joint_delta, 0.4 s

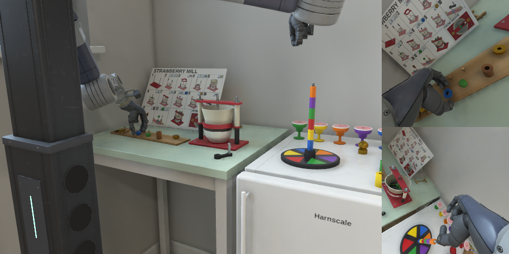R joints 67 78 -68 86 83 -74 -11, 543 -340 1205, 0 0 -100, 91 43 0, 21, tips 16 22 106, 17 72 108, 6 43 74, -10 40 66, -21 39 60. L joints -32 22 71 78 5 -57 -45, 516 302 879, 0 0 -100, -100 2 0, 38, tips 15 -20 124, 24 -73 125, 6 -73 125, -10 -40 66, -21 -39 60. Torso joints 752. Base. Camera -564 -655 1218, 82 53 -23, 53 -85 -3

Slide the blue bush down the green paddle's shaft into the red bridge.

R500500500500500500500501i500501500m500500500r500500500l500500499 L500500500500500500500484t500492500i500509500m500509500r500500500l500500500 B500500500
